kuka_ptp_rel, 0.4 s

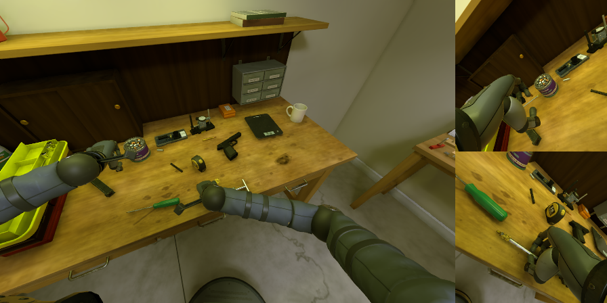R joints 45 8 -81 99 14 -77 60, 438 113 -2, 0 0 -100, 90 44 0, 0, tips 18 36 106, 19 55 107, 7 45 63, -10 43 56, -22 41 51. L joints 8 81 -21 130 19 -70 81, 491 413 173, 30 15 -94, -85 -41 -34, 15, tips 18 -26 106, 17 -67 108, 6 -44 74, -10 -41 66, -21 -39 60. Torso joints 802. Head 3 46. Camera 130 4 614, 69 4 -72, 5 -100 0

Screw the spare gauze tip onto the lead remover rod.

R: PTP_REL {A1 -0.04, A2 0.38, A3 0.09, A4 0.04, A5 0.08, A6 0.32, A7 -0.15}
R: GRIP(0.2)
R: SET_thumb({thumb_x -0.1, thumb_y -3.2, thumb_z 1.6})
R: SET_index({index_x -0.2, index_y 3.8, index_z 2.2})
L: PTP_REL {A1 0.13, A2 -0.17, A3 -0.03, A4 0.00, A5 0.00, A6 -0.14, A7 -0.16}
L: GRIP(15.0)
